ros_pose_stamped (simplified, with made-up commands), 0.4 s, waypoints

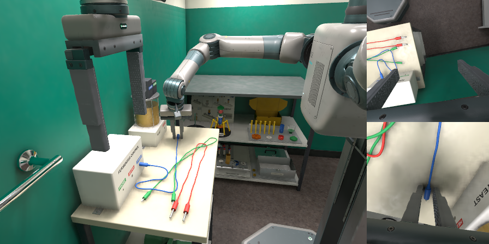R 605 -108 15, 6 -30 -95, 98 21 0, 22. L 538 444 335, 0 0 -100, 0 100 0, 128. Camera 350 751 490, 23 -88 -41, -97 -24 -3
right_pose: {position: {x: 0.6046, y: -0.1083, z: 0.0152}, orientation: {x: 0.619, y: 0.770, z: -0.100, w: 0.122}}
right_gripper: {position: 0.0223}
left_pose: {position: {x: 0.5379, y: 0.4437, z: 0.3350}, orientation: {x: 0.000, y: -1.000, z: 0.001, w: 0.001}}
left_gripper: {position: 0.1280}

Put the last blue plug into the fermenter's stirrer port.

right_pose: {position: {x: 0.6046, y: -0.1083, z: 0.0232}, orientation: {x: 0.614, y: 0.774, z: -0.099, w: 0.121}}
right_gripper: {position: 0.0000}
left_pose: {position: {x: 0.5384, y: 0.4439, z: 0.3350}, orientation: {x: 0.000, y: -1.000, z: 0.000, w: 0.000}}
